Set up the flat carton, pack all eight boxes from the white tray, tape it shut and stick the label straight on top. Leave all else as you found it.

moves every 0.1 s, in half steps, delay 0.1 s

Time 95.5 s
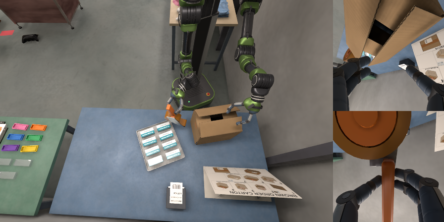C564 R502714347480522405593474474016t500482645i512517647m488515645e532736472 L592700336441577476552514416065t500541646i512459647m488460647e626690444

R430530439478476427500 L517504532493510507500
R440528445478474427500 L516506534493510507500
R450524452479474428500 L515506533493510507500
R461520461482476434500 L514506530493510507500
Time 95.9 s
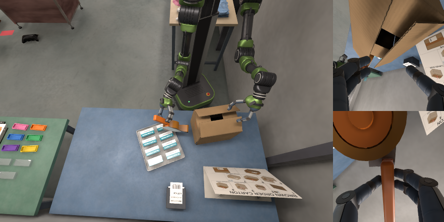C564 R491720336502514401575434493016t500482645i512515646m488515646e526735465 L595701342437574477546512412065t500541646i512459647m488460647e629697449

R473514468486480444500t500521491i500481491 L513506525494508506500
R485508479489484458500 L509506520497506505500
R491502487493490470500 L508502514498504503500
R498500496496494483500
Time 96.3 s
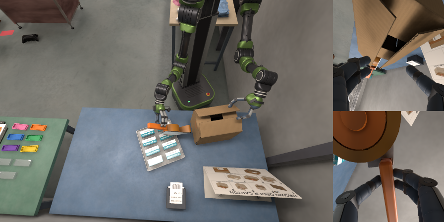C564 R487723330517503401551414506016t500482645i512514646m488515646e522734461 L596703345433571478542511410065t500541646i512459647m488460647e631700451

L504498505499502502500
hold
R501494503499500497500
hold
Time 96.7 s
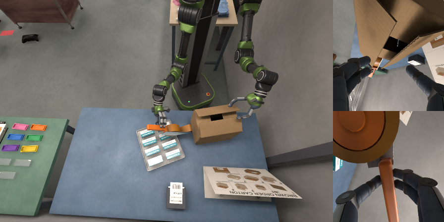C564 R487723330519502402547412508016t500482645i512514646m488515646e521733460 L597703346432570478541511409065t500541646i512459647m488460647e631701451

R501496503500500496500
hold
hold
R502494504 L502506504
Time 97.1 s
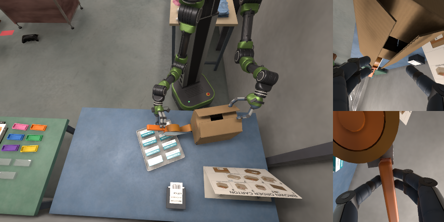C564 R487723330519502402546411507016t500482645i512514646m488515646e521733460 L597703346432570478541511409065t500541646i512459647m488460647e631701451

R504494505 L502514504
R506494506 L502530504
R507494507500500500500i500483492 L503540502500502500500
R509494508499502502500 L503554502
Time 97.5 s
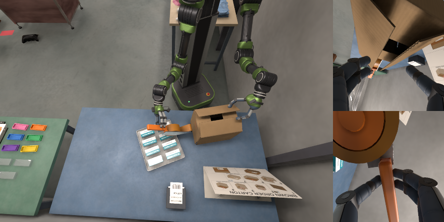C564 R487723330519502402546412507016t500482645i512514646m488515646e521733460 L597707346432570478541511409065t500541646i512459647m488460647e631702453

R511494509 L503562502
R512494507499500502500 L503562502498502499500
R512494507499500502500 L503556502
R511494509499500502500 L502550504i500501500
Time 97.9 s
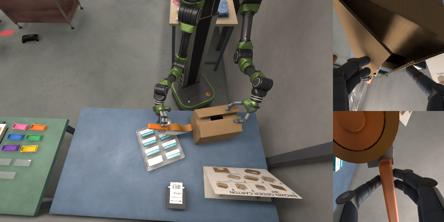C564 R489723331518502402548412507016t500482645i512514646m488515646e522734461 L597717345432570479539510409065t500541646i512458646m488460647e632705455

R511494509 L501548503
R512494507 L501542503
R515494507500500496500 L501540503t500501500
R517496506502500489500 L502532504t500502500
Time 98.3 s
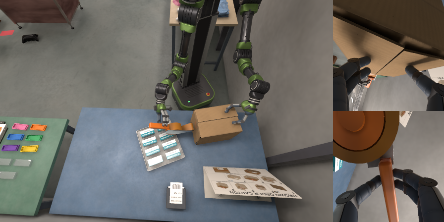C564 R491722332518502402548413507016t500482645i512514646m488515646e523734463 L597723345432570478540510409063t500540645i512460646m488460647e632707456

R520494506502500485500 L501526506
R521496504505500482500 L501524506t500504500i500500501
R521496504505500482500
R517498503503500483500
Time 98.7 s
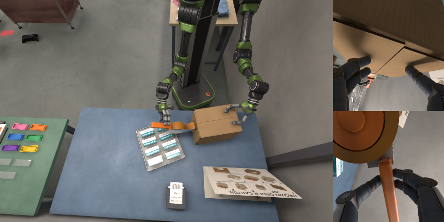C564 R494722333518502402540409505016t500482645i512514645m488516646e524734463 L597724345432570478539510409063t500540645i512460646m488460647e632707457

R513498501501500487500t500522490i500485494m500483493 Lt500504500
R509498501 Lt500505501
hold
Lt500506501i500499501
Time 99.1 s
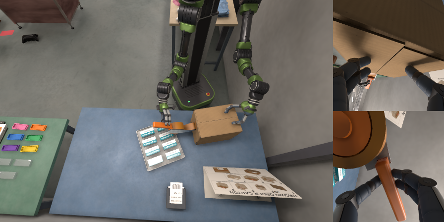C564 R495722333518502402536407504016t500481645i512512645m488517646e524734463 L597724345432570478539510409063t500540645i512460646m488460647e632707456

hold
Ri500487495 Li500498502
Lt500506501
hold
Lt500506501i500497501
R506496499498502496500
R507494497498504496500 Lt500507500i500496501
R507494497498506496500
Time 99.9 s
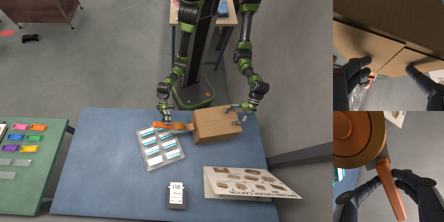C564 R495722333517502402536407505016t500481645i512512645m488518647e524734463 L597724345432570478539510409063t500541646i512461647m488460647e632707456

R507494497498506496500
Li500495501
R504496498498502496500i500488495m500480492 Lt500507500
Li500494501
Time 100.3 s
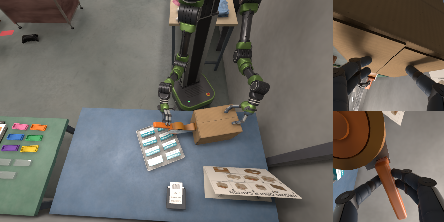C564 R495721333514500401536407505017t500481645i512512645m488518647e525735463 L597724345432570478539510409063t500541646i512461647m488460647e632707456

Lt500508500
hold
Li500493500
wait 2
R504496500 Li500492501
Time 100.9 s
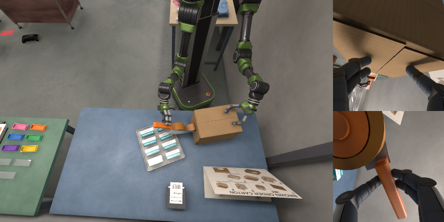C564 R495721332514500401536407505017t500481645i512512645m488518647e525735463 L597724345432570478540509409063t500541645i512461646m488460647e632707457

R506496502i500489496
R509498501
Lt500508500
R511500502 Li500491501
R511498502 Lt500509500
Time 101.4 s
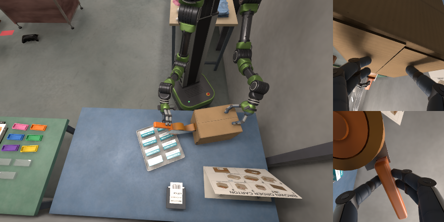C564 R496721332514500401536407505017t500481645i512512645m488518647e525735464 L597724345432570478540509409064t500541645i512461646m488460647e632707456

R511498502 Lt500509501
hold
Li500490501
Ri500491497m500479491
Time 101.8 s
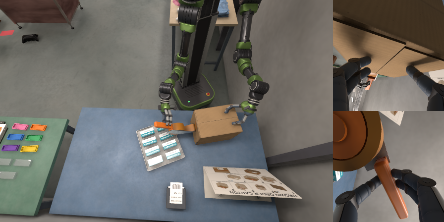C564 R497721333514500401537407505017t500481645i512512646m488518647e525735464 L597724345432570477540509409065t500542646i512460646m488460647e632707457

Li500490501
hold
Lt500508500
R506498502
Li500490501
R508498503
hold
R510498504
R510498504 Li500490501
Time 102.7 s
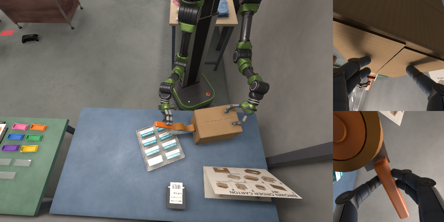C564 R497721333514500401537407505017t500481645i512512646m488519647e525735464 L597724345432570478539509409065t500541646i512460647m488460647e632707457

R510498504
R510498504
hold
Li500490501
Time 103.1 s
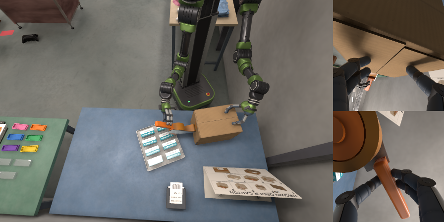C564 R497721333514500401537407505017t500481645i512512646m488519647e526735465 L597724345432570478539509409065t500541646i512460647m488460647e632707456

Rt500524489i500492497m500477490 Lt500509499
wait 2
Lt500506500
hold
R506502502500502493500
R504504500501502491500 Lt500505501
R503508499500502488500
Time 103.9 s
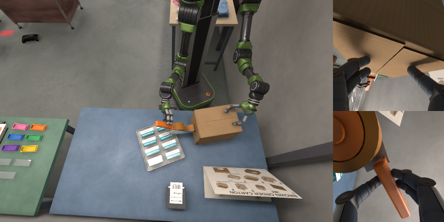C564 R497721333513500401536407505017t500481645i512512646m488519647e526735465 L597724345432570478539510409067t500543645i512459647m488460647e632707456

R502512497500502486500 Lt500504501
R500518496500502481500 Li500492501
R500520496499502478500 Li500492500
R498522496501502477500 Li500493500
